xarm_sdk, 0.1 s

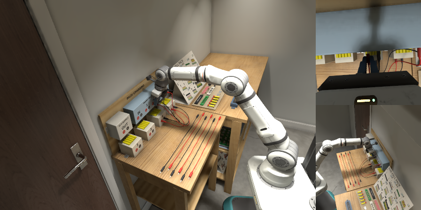R 683 -298 174, 31 -13 -94, -38 -92 0, 9. Base. Camera 454 681 821, 18 -81 -55, -98 -14 -12
arm.set_servo_cartesian([683.2, -297.7, 174.1, 179.8, -19.6, -22.3])
arm.set_gripper_position(72)
base.move(0.0, 0.0, 0.0)

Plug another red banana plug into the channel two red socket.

arm.set_servo_cartesian([693.9, -302.0, 173.0, 179.8, -20.0, -22.3])
arm.set_gripper_position(2)
base.move(0.1, 0.0, 0.0)
